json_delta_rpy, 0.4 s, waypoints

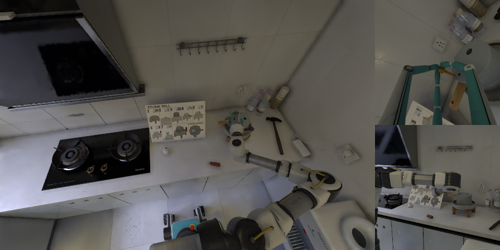R 661 -455 261, 90 -39 -18, -15 12 -98, 7, tips 0 -2 198, 12 7 199, -12 7 199. Base. Camera 102 -24 1028, 56 -10 -82, -18 -98 -1

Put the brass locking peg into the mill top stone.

{"arm": {"position": {"x": -0.7, "y": -3.9, "z": -4.0}, "rotation": {"roll": -3.4, "pitch": -0.9, "yaw": 0.7}, "grip": 0.00, "thumb": {"thumb_x": 0.0, "thumb_y": 2.5, "thumb_z": -1.0}, "index": {"index_x": -15.8, "index_y": -4.3, "index_z": -5.0}, "middle": {"middle_x": 15.1, "middle_y": -5.3, "middle_z": -5.0}}, "base": {"forward": 0.1, "left": -0.3, "turn_left": 0.0}}
